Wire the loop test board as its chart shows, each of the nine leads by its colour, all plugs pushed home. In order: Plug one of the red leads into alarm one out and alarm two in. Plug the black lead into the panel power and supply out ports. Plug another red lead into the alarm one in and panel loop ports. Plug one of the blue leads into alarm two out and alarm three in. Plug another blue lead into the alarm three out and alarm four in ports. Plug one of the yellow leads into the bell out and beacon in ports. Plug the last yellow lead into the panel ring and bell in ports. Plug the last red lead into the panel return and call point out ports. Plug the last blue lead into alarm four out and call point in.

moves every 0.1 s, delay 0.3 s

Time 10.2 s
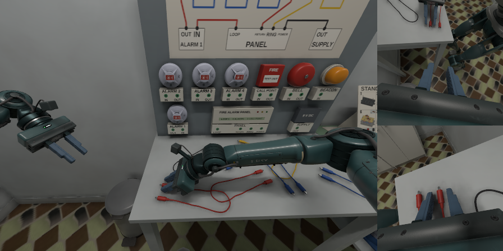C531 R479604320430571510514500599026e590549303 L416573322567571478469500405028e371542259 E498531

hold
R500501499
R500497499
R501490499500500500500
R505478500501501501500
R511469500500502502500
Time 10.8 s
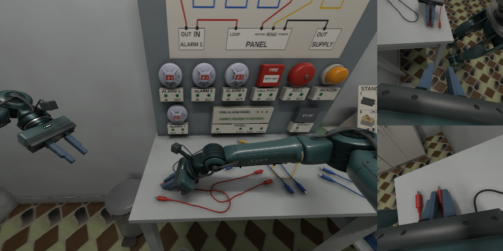C531 R479604320430571510514500599012e590549303 L416573322567571478469500405028e371542259 E498531

R520463500500504503500
R527458500501506504500e530480481
R531457499501506504500e534481476
R532457499501506504500e535484472
R533458499501507505500e533488469
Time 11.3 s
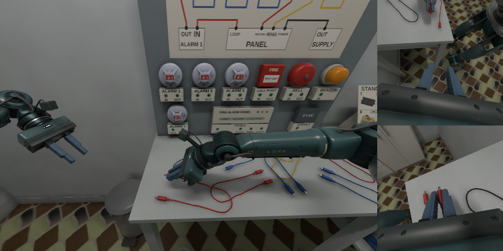C532 R486589319428568514519500598012e597543299 L416573322567571478469500405028e371542259 E498531

R533456499501507505500e532491467
R533456500501506504500e528491467
R531456500501506504500
R525453500502507505500
R519451500502506505500
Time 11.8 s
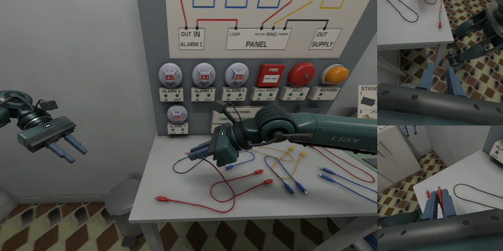C531 R504565319425561525531500595012e615535284 L416573322567571478469500405028e371542259 E498531

R513449500502506505500
R510446500502506505500
R508445500502506505500e500483493
R508446501503506505500
R508446500503506505500
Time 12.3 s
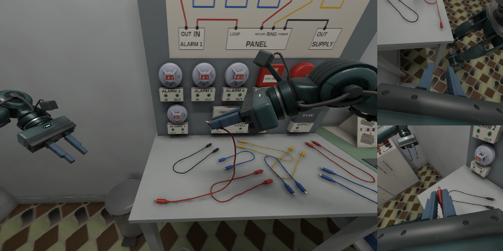C532 R515538318423553536543500590012e624531270 L416573322567571478469500405028e371542259 E498531

R508445500503506505500
R508446500503506504500
R508446500503506504500
R508445501503506505500e492479498
R506448501503506504500
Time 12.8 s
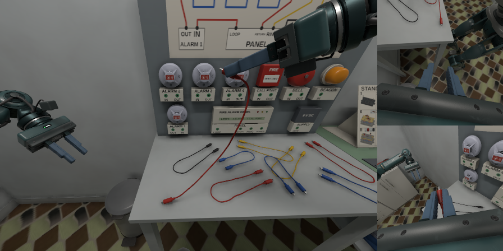C531 R520508318424544547553500585012e623522268 L416573322567571478469500405028e371542259 E498531

R498457505503505503500
R489467512502504503500
R477482520501502502500
R467492525501501501500
R461498528
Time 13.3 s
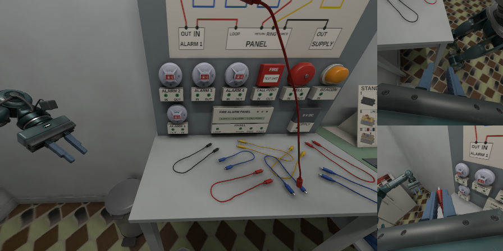C531 R522480319426536557561500579012e617511269 L416572322567571478469500405028e371542259 E498531

R460500528
R459501529e468486519
R460501529
R460500528
R460500528
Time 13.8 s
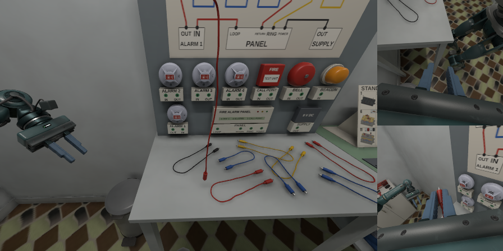C531 R502477334427535558562500578012e602502280 L416573322567571478469500405028e371542259 E498531

R459500529
R461500528
R463500527
R465500525
R473500519
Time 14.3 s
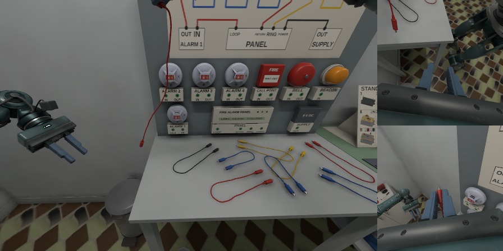C531 R480477350427535558562500578012e581497290 L416573322567571478469500405028e371542259 E498531

R483500512
R493499506
hold
hold
hold
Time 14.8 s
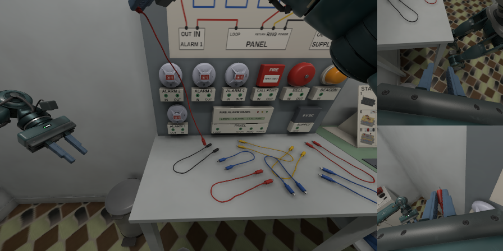C531 R465477360427535558562500578012e561497295 L416573322567571478469500405028e371542259 E498531

hold
hold
R501500499
hold
hold
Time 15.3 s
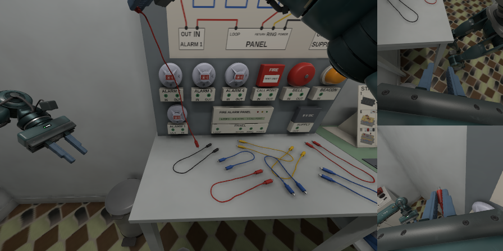C531 R465477360427534559562500578012e560497295 L416573322567571478469500405028e371542259 E498531

hold
hold
hold
hold
hold
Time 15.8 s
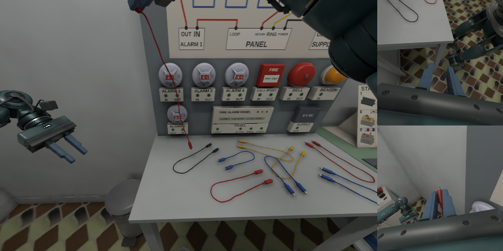C531 R465477360427534558562500578012e561497295 L416573322567571478469500405028e371542259 E498531

hold
hold
hold
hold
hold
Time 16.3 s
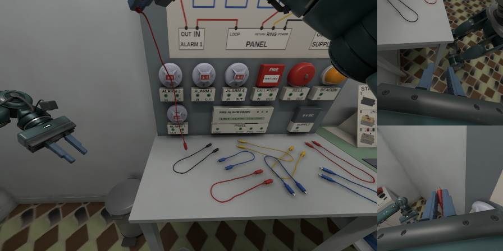C531 R465477360427534559562500578012e561497295 L416573322567571478469500405028e371542259 E498531

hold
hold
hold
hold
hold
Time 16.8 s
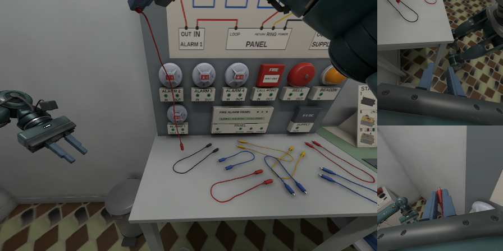C531 R465477360427534558562500578012e561497295 L416573322567571478469500405028e371542259 E498531

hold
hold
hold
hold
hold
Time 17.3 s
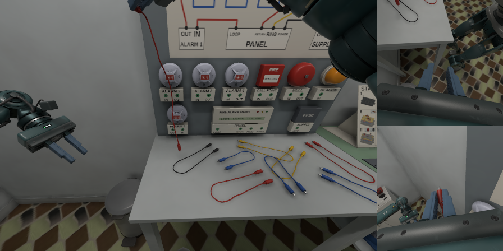C531 R465477360427534558562500578012e561497295 L416573322567571478469500405028e371542259 E498531

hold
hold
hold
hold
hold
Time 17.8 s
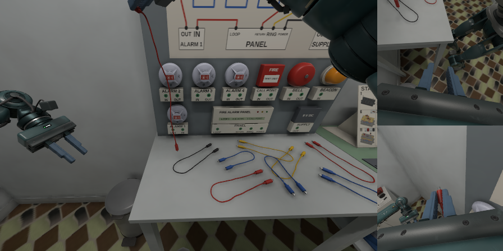C531 R465477360427534558562500578012e561497295 L416573322567571478469500405028e371542259 E498531

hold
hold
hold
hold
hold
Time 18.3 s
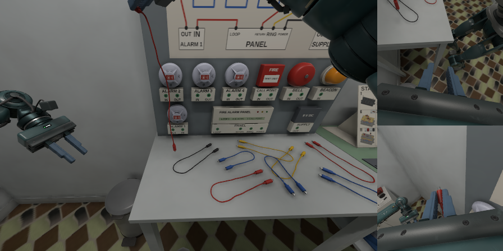C531 R465477360427534558562500578012e561497295 L416573322567571478469500405028e371542259 E498531

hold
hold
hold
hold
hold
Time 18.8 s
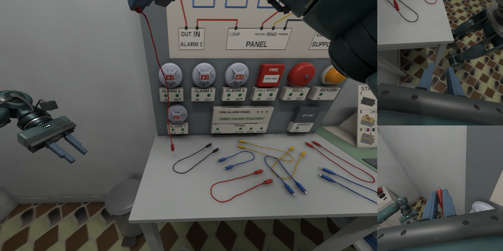C531 R465477360427534558562500578012e561497295 L416573322567571478469500405028e371542259 E498531

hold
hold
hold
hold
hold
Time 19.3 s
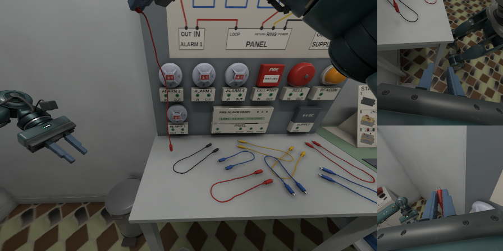C531 R465477360427534558562500578012e561497295 L416573322567571478469500405028e371542259 E498531

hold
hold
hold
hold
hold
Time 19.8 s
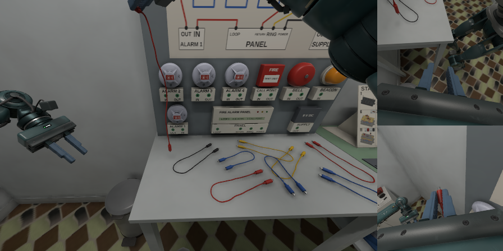C531 R465477360427534558562500578012e561497295 L416573322567571478469500405028e371542259 E498531

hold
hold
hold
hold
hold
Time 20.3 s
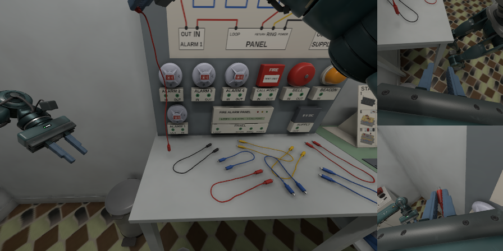C531 R465477360427534558562500578012e561497295 L416573322567571478469500405028e371542259 E498531

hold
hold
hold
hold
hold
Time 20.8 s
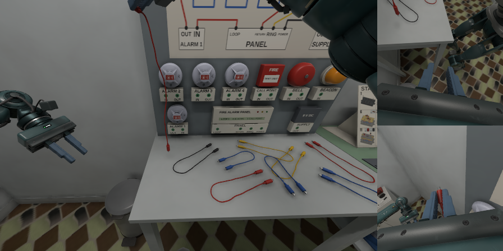C531 R465477360427534558562500578012e561497295 L416573322567571478469500405028e371542259 E498531

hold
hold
R500504504
R500509507
R499517508500501500500
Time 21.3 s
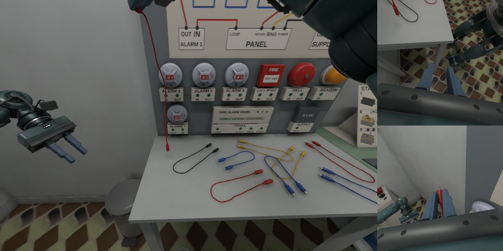C531 R465477360427534558562500578012e561497295 L416573322567571478469500405028e371542259 E498531

R497523505499502499500
R494528493498503498500
R492530480497504496500
R491529470496505495500
R490530466496506495500
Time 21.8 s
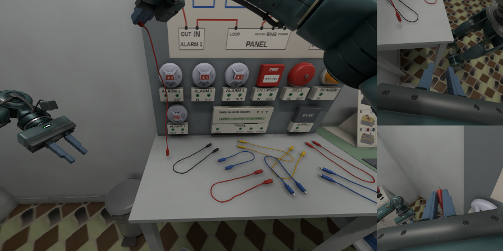C532 R464486363428536560564500577012e562500297 L416573322567571478469500405028e371542259 E498531

R489530465496506495500e498483486
R489531464495506495500 L501500500
R489530464495506496500 L504500502500496501500
R490531464495506496500 L509501504500491501500
R491531464495506496500 L516502507500484501500
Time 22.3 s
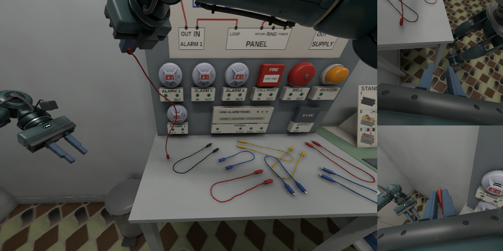C531 R459502346438545564572499570012e564494292 L416573322567571478469500405028e371542259 E498531

R493530467495506496500 L521503509500478502500
R501532475495506496500 L525504511500475503500
R511532486496505497500 L526504512500474503500
R523535497496504498500 L527504513500472503500
R532537505497504498500e521505504 L527504512500472503500
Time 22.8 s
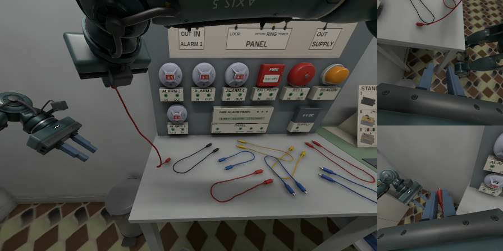C531 R455519327449555566579500561012e558488287 L425574325569573497496500400028e370542255 E498531

R536536509498504498500e524506504 L526504512499473503500
R537536510498504498500e525509506 L526504512498473503500
R537538511497504498500e525512507 L526504512498472503500
R537537510497504498500e524514506 L525504512499472502500
R537537510498504499500e525516506 L525504512498472502500
